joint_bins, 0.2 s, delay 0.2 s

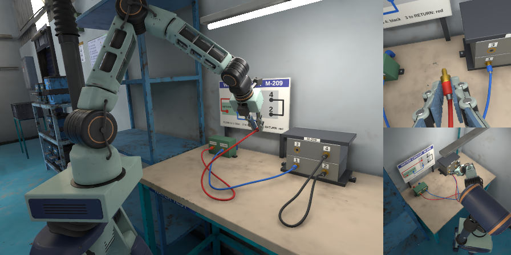R joints -59 25 -49 113 -100 -46 -101, 531 297 226, 33 58 -74, 86 -50 -1, 15. Torso joints 394. Camera 382 -559 426, -12 97 -22, 99 11 -6

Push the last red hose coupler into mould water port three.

143 151 131 111 142 121 123 0 128
